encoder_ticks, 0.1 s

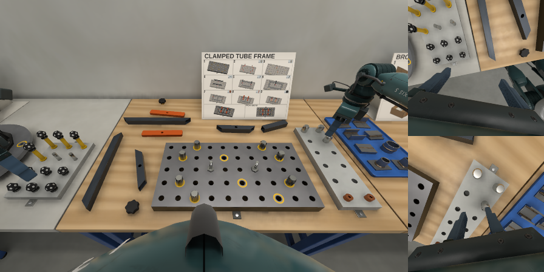R joints 83 53 -85 55 -92 87 -43, 548 -477 949, 0 1 -100, 70 -71 -1, 42. L joints 92 94 -79 119 -84 101 0, 320 431 1054, 0 0 -100, -44 -90 0, 110. Torso joints 424. Base. Head 0 45. Camera 111 0 1354, 71 0 -71, 0 -100 0
2989,2656,1081,2671,998,3038,1555,42,3093,3123,1146,3404,1095,3197,2043,110,424,0,0,2048,2048,2560

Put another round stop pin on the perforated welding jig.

2981,2615,1082,2559,995,3022,1483,42,3093,3123,1146,3404,1095,3197,2043,110,424,0,0,2048,2047,2560
